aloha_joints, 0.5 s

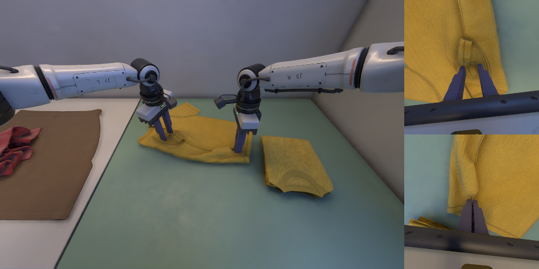R joints 106 14 -125 72 -60 71 -47, 527 -107 817, -9 0 -100, 99 6 -9, 3. L joints 95 28 -105 73 -83 73 -73, 582 167 821, 9 -5 -99, -89 45 -10, 30. Torso joints 288. Base. Head 3 45. Camera 151 4 1259, 71 4 -71, 5 -100 0
[1.659, 0.489, -1.837, 1.275, -1.456, 1.280, -1.269, 0.24, 1.844, 0.243, -2.181, 1.249, -1.049, 1.232, -0.826, 0.02, 0.288, 0.000, 0.000, 0.000, 0.052, 0.787]

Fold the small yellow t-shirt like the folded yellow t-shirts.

[1.657, 0.485, -1.837, 1.268, -1.456, 1.280, -1.272, 0.07, 1.844, 0.243, -2.182, 1.249, -1.049, 1.231, -0.826, 0.01, 0.288, 0.000, 0.000, 0.000, 0.053, 0.788]
